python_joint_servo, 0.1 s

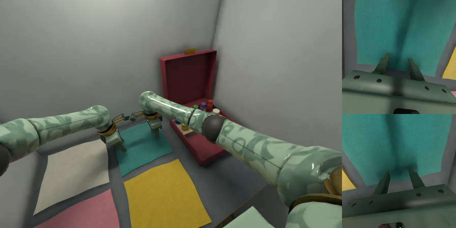R joints 66 13 -56 59 87 -115 -19, 591 -154 38, 0 -4 -100, 100 4 0, 51. L joints 95 -1 -128 48 143 -61 -34, 587 13 35, 1 -21 -98, -100 -4 0, 50. Torso joints 319. Camera 150 -36 565, 68 -32 -66, -43 -90 0
right.servo_j([1.149, 0.235, -0.980, 1.026, 1.516, -2.013, -0.340])
right.gripper.move(0.051)
left.servo_j([1.661, -0.015, -2.235, 0.843, 2.490, -1.072, -0.586])
left.gripper.move(0.050)
torso.move(0.319)

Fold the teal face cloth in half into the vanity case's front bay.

right.servo_j([1.146, 0.231, -0.981, 1.014, 1.505, -1.999, -0.353])
left.servo_j([1.660, -0.011, -2.235, 0.850, 2.484, -1.067, -0.584])
